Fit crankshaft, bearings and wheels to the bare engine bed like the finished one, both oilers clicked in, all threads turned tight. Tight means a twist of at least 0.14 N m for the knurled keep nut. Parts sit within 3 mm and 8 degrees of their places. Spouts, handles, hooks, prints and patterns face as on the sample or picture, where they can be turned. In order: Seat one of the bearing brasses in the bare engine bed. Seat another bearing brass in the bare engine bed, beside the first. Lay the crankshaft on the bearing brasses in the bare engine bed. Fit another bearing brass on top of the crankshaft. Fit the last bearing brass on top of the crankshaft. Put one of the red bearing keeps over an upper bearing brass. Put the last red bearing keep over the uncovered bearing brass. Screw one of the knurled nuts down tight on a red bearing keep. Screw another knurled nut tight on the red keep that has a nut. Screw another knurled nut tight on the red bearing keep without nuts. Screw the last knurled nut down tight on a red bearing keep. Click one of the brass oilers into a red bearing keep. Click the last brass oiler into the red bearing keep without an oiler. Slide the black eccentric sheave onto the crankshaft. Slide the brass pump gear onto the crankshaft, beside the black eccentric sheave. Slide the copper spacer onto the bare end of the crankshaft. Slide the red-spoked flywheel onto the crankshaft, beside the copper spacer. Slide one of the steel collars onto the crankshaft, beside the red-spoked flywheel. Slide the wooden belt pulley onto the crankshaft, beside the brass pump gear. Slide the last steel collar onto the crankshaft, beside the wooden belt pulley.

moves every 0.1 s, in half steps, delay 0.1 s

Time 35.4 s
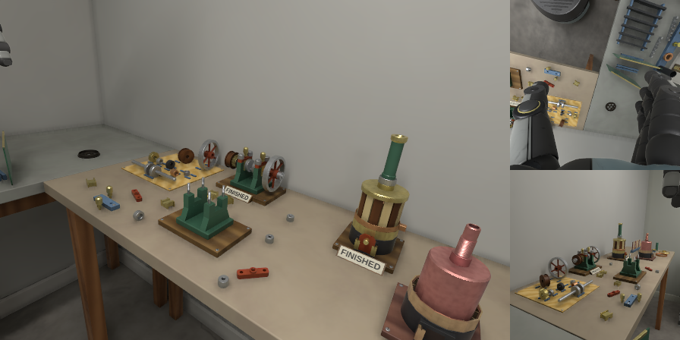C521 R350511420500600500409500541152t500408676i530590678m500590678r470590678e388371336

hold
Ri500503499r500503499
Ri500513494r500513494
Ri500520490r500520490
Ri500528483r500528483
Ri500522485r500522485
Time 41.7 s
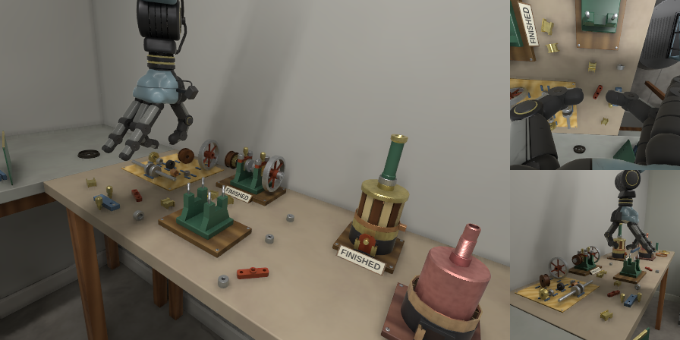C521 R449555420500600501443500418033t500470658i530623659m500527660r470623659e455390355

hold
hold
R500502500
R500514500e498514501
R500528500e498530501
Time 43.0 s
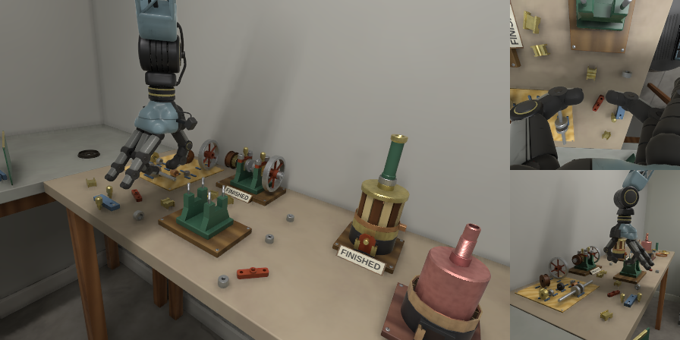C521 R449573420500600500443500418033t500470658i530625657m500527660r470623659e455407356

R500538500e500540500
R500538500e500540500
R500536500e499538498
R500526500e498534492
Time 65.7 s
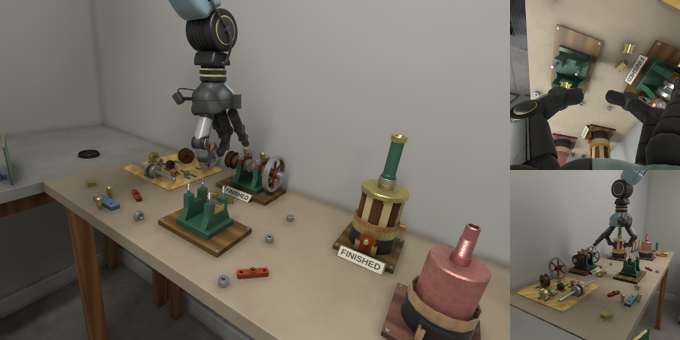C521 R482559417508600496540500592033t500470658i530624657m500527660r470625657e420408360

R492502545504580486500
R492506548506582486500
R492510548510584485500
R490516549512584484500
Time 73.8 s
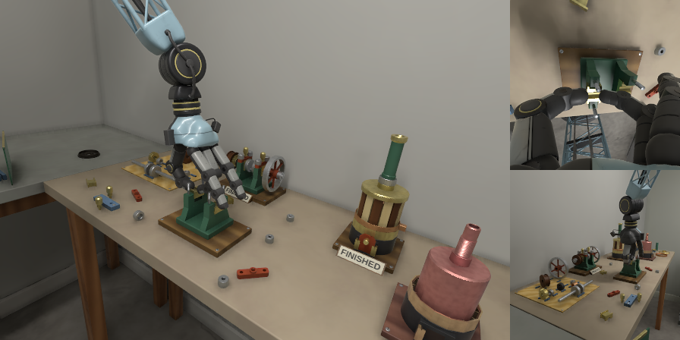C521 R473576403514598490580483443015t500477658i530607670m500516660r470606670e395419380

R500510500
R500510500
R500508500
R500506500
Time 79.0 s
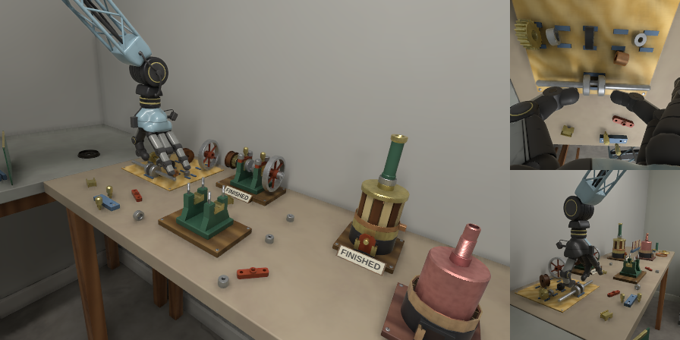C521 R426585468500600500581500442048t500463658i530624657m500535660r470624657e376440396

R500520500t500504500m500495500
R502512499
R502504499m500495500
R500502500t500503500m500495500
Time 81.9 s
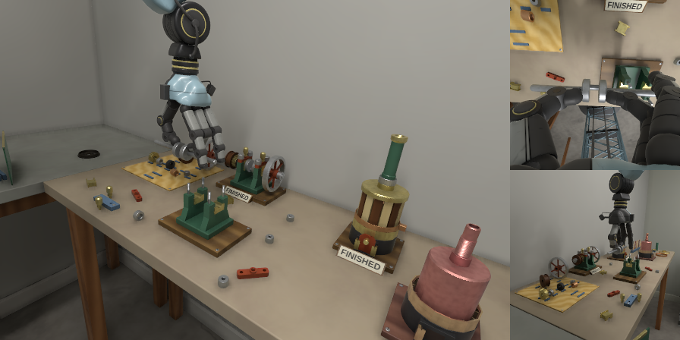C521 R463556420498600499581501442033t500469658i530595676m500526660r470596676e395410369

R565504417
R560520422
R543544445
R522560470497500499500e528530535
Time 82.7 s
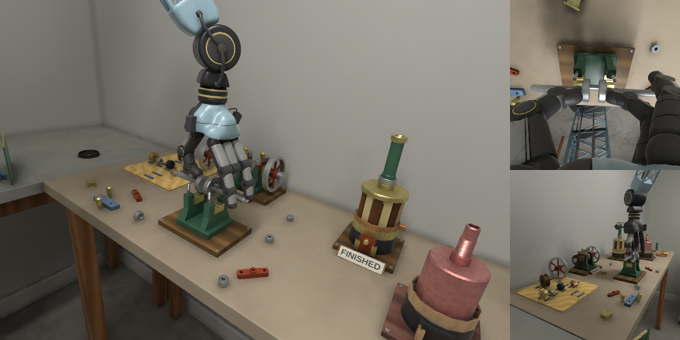C521 R480567399497600497581501442033t500469658i530595676m500526660r470596676e410413371

hold
hold
hold
R498502501499502503500
R498508501
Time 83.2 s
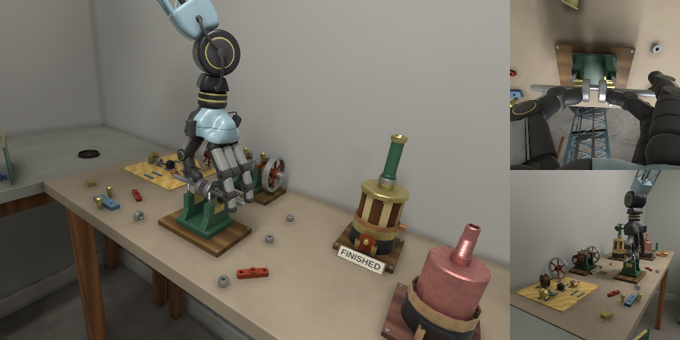C521 R480569398498600497581500442033t500469658i530595676m500526660r470596676e411413371

R501512502501500502500
R500510500
R498510501
R500510500
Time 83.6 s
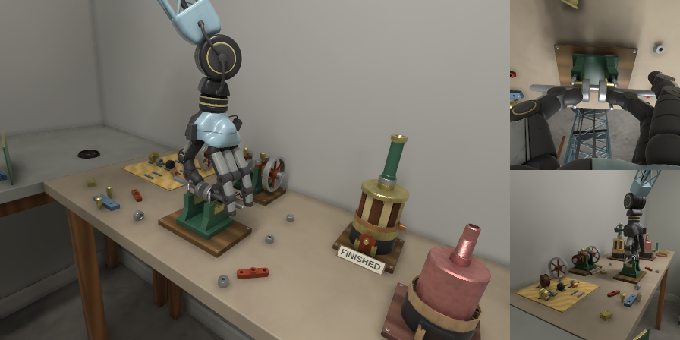C521 R480572398496600498581502441033t500469658i530595676m500526660r470596676e412415372

R500510500
R502508499
R500510500
R500510500
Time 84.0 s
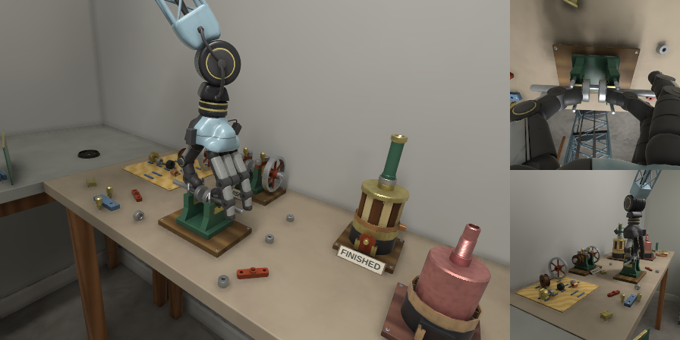C521 R480574398496600498581502441033t500469658i530595676m500526660r470596676e413416374

R500508500
R500506500
R498506501
R500506500
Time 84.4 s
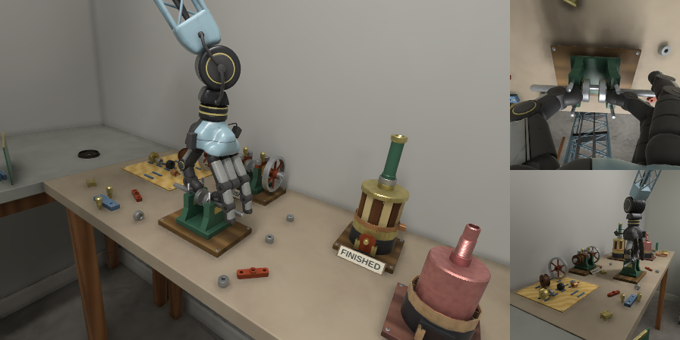C521 R480576399496600498581502441033t500469658i530595676m500526660r470596676e414417375

R499506498
R500498500
R500498500
hold
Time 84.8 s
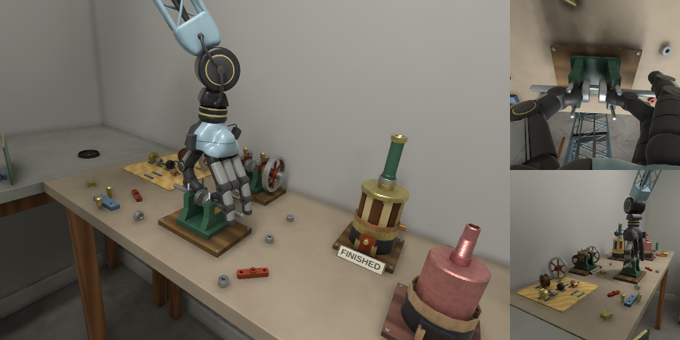C521 R480576399496600498581502441033t500469657i530595676m500526659r470596676e414417375

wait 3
Rt500506498m500490496r500499500
Rt500503499m500495498
Rt500499500m500499500r500501500
Rm500501500r500501500
Rt500499500
Rt500499500m500501500
Rt500498500m500502500
Rt500497500m500502500
hold
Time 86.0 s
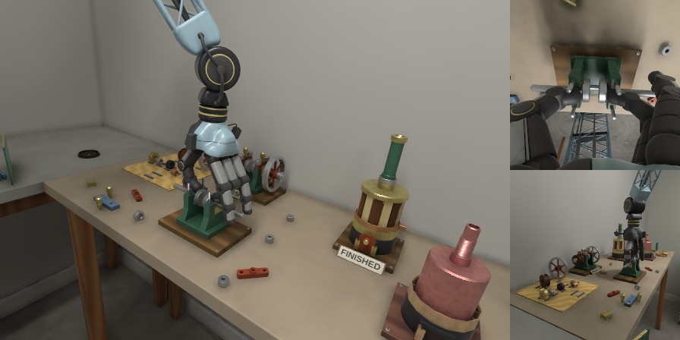C521 R480576399496600498581502441038t500467658i530595676m500528660r470596676e414417375

Rt500499500
Rt500501500
R499484498t500498500i500507497m500505500r500507497
R497464499t500503500i500530481m500501500r500529481
R481446508500494500500t500506500m500496500
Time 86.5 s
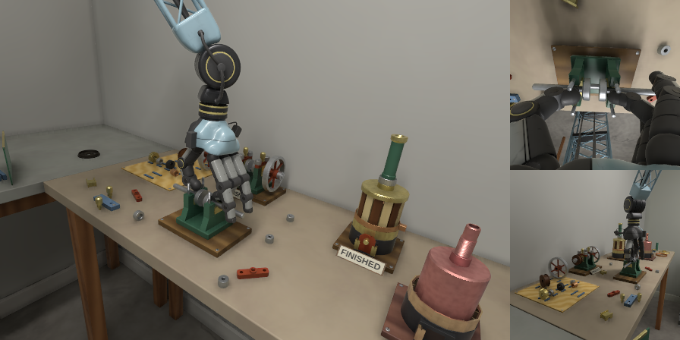C521 R480574398496600498581502441043t500465657i530599674m500532660r470600674e414416374

R463438520500486500500t500504500i500518487m500496499r500518487
R437448534500478500500t500501500i500506494m500499500r500506494
R416468543500472500500t500502500i500502498m500498500
R407486548501470502500t500501500i500502498m500497500r500501499
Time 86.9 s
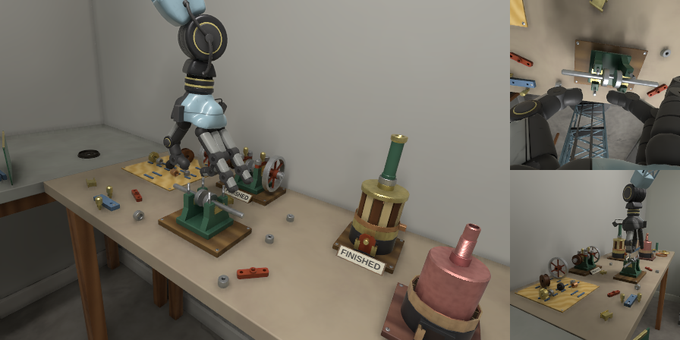C521 R472563402497600498586502449036t500469657i530622659m500528659r470623659e405409367

R407496550503468501500t500500501m500500501r500501499
R407502548503464501500m500500501
R406506549502462499500t500503499i500502498m500496498r500498502
R406510549502464499500t500501500i500503497m500499500r500501500
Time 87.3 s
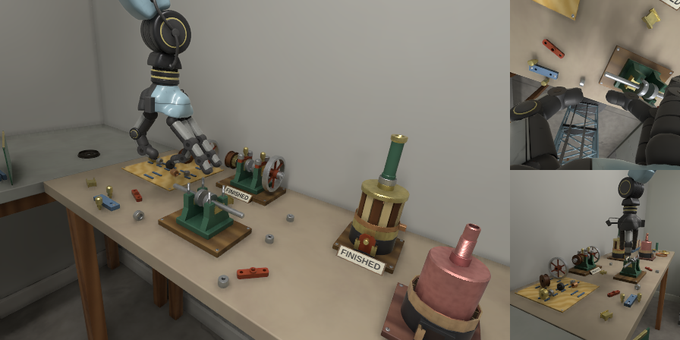C521 R452562413497600498596502472034t500469658i530621660m500527660r470624657e396406363

R406514549503462501500t500502499m500498499
R408516548501462502500t500501500i500505496m500501501e465508512
R409518547501462502500e465512515
R407522548503462501500
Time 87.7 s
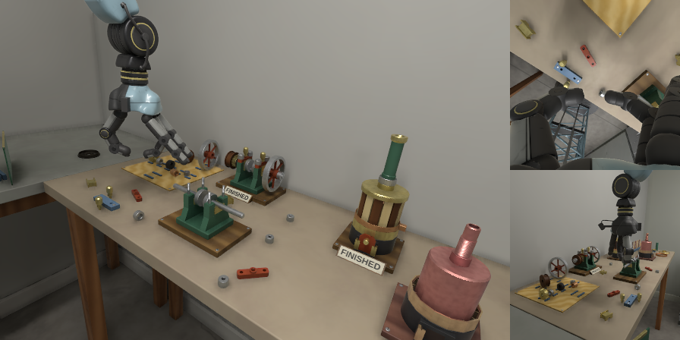C521 R429565425498600498600502504031t500471658i530623659m500525660r470624658e388407365

R409526547503462501500i500501499
R411528546502464499500r500502498
R409534547502464499500
R410540544503466501500
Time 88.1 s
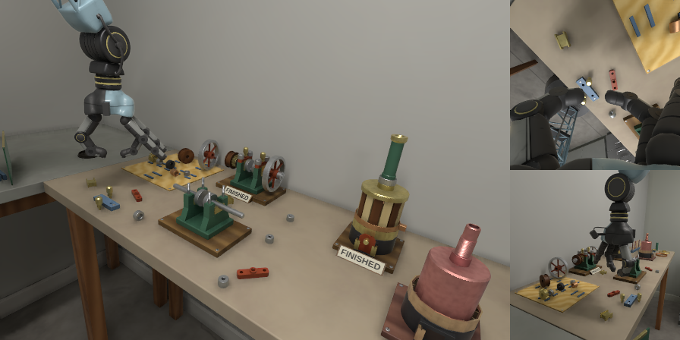C521 R412570434499600499596501528031t500471658i530625657m500526660r470623658e381411369

R416544543503470501500
R429546536503474501500
R441550530503480501500
R463546520503486501500
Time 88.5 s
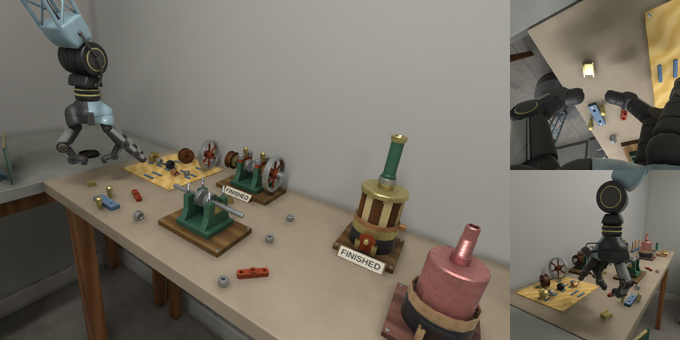C521 R392581444500600499586501552031t500471658i530625657m500526660r470623659e374418376

R481540510500490500500
R493524504
hold
hold
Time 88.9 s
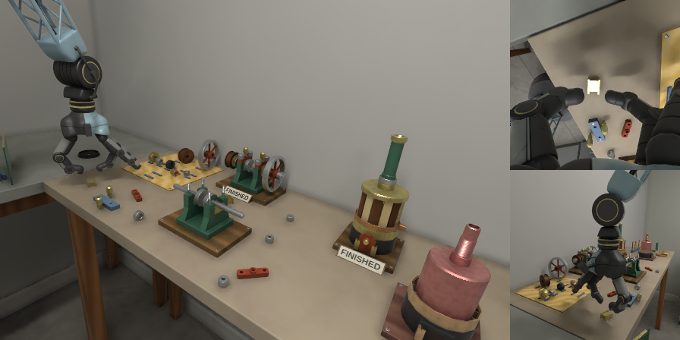C521 R388588446500600499582500557031t500471658i530625657m500526660r470623659e372424382

hold
R502512499
R503524496503498501500
R503528496
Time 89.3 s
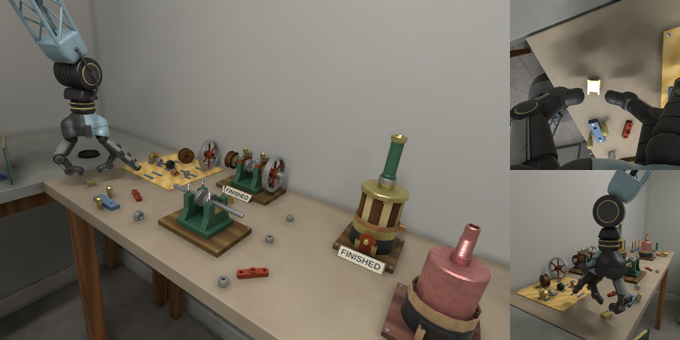C521 R389589446500600500582500557031t500471658i530625657m500526660r470623659e372424382

R503524496t500502500m500498500r500502498
R501518497t500505500m500495500
R500512500
R500506500t500504500m500495500
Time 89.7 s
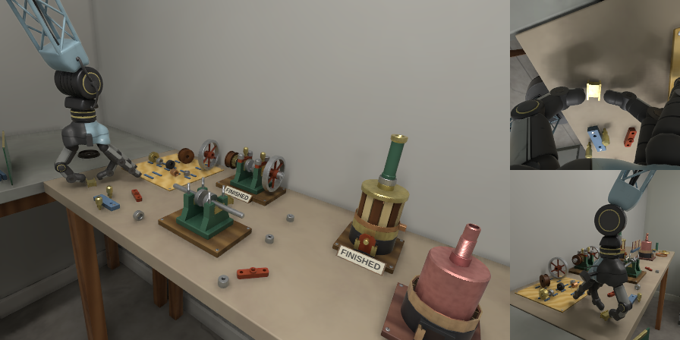C521 R389594445500600501582500558025t500474658i530625657m500523660r470622659e374427385

R500504500t500503500m500495500
Rt500503500m500495500
Rt500503500m500495500
Rt500499500m500499500
Rt500501499i500498502m500497498r500501499
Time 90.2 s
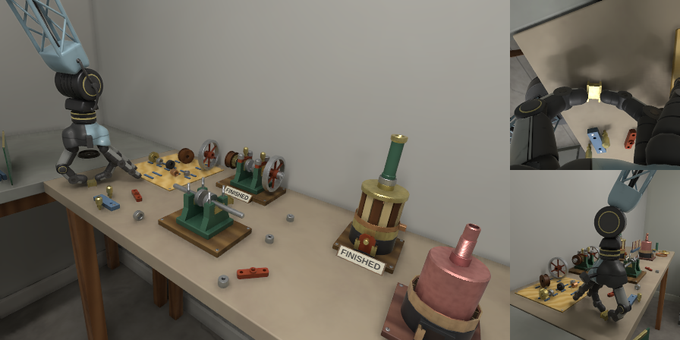C521 R389595445500600501582500557017t500477658i530625657m500518660r470622660e374427386

Rt500502498i500495504m500496497r500498501
R500498500t500504498i500494505m500495497r500497503
R500494500i500494505m500495498r500497502
R502492499i500492506r500499501
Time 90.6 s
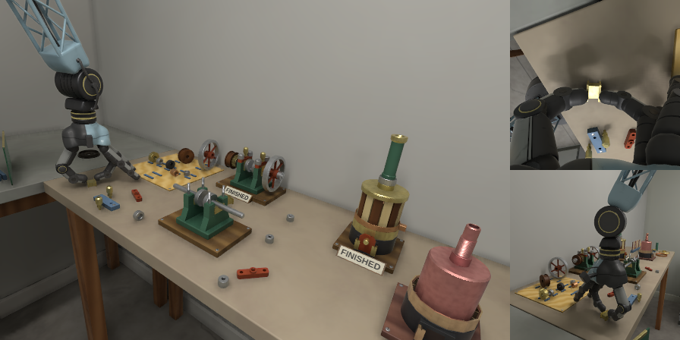C521 R389595445500600501582500557015t500478657i530619661m500516659r470617663e374427386

R502488499i500492506r500498502
R505474497500504500500t500504499i500493505m500494498r500494504
R512458493500508500500t500505498i500493505m500493497r500495504
R533442482500514500500i500493505m500492497r500494504
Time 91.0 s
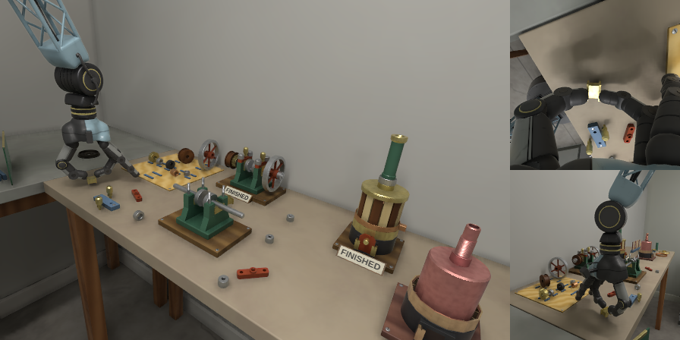C521 R389592445500600501582500557015t500478658i530612667m500516660r470615666e374425384

R558436469500520500500t500506497i500494504r500493504
R574438460500524500500r500495503
R584444457497528499500r500494503e523462458
R587452455497530499500r500493504e521466464
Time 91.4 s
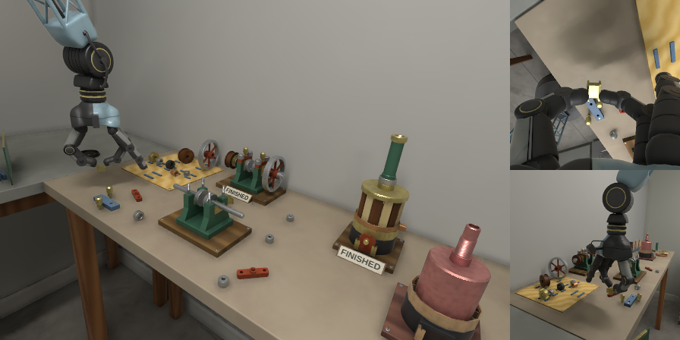C521 R402578438500600501591500542015t500478658i530605672m500516661r470606671e378416374

R589458454500532500500e525470466
R590462452500534500500i500498501r500494503e528472467
R593464452499536498500
R593466452499536498500
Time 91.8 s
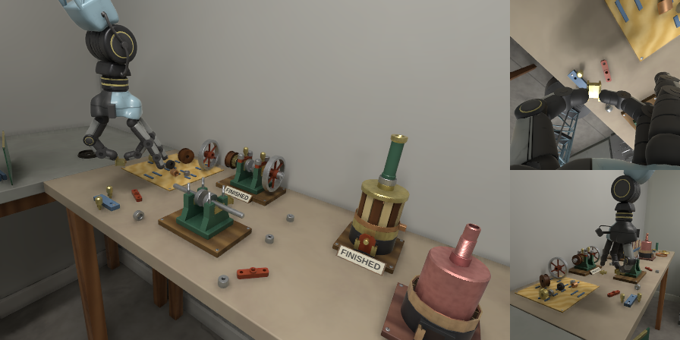C521 R422569428500600501598500519015t500478658i530603673m500516661r470599675e384409367

R592468452499536498500i500498501m500491495r500497501
R593472450499536498500
R593474450499536498500
R594478451500536500500
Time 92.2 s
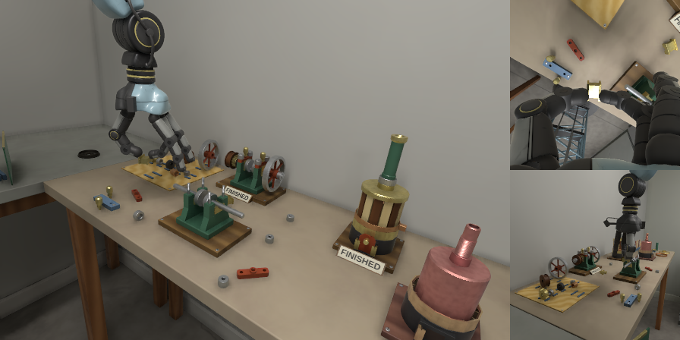C521 R442562417501600501600499491015t500478658i530601674m500516661r470595676e390405361

R596480451500536500500
R595484449499534498500
R595488449499532498500
R596494451500530500500
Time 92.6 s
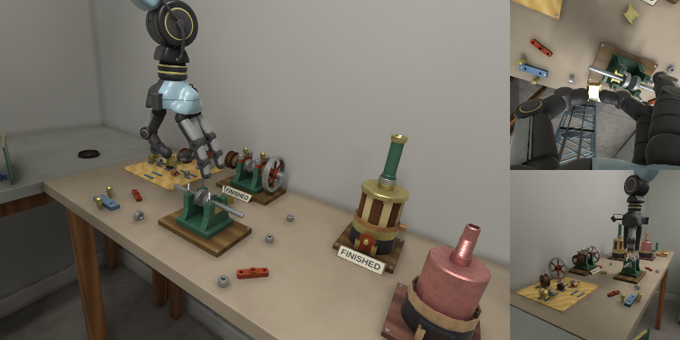C521 R462558406501600501594500465015t500478658i530601674m500516661r470595676e398403358

R596500451500528500500
R585510456499524498500e537518523
R569520463499520498500e535522527
R546530475499514498500e530522527
